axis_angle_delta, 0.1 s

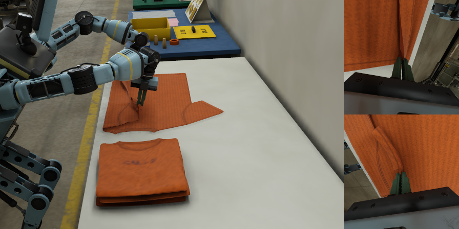R 620 -80 861, -24 0 -97, 97 0 -24, 3. L 511 423 836, -56 0 -83, -83 0 56, 5. Base. Camera 700 -1804 1584, 3 91 -41, 100 -5 -3

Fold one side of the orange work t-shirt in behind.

right position: 0.4 0.0 -1.0; gripper: 0.0
left position: 0.1 0.0 -0.1; rotation: 0.12 0.99 0.02 0.3; gripper: 0.7
base: 0.0 0.0 0.0
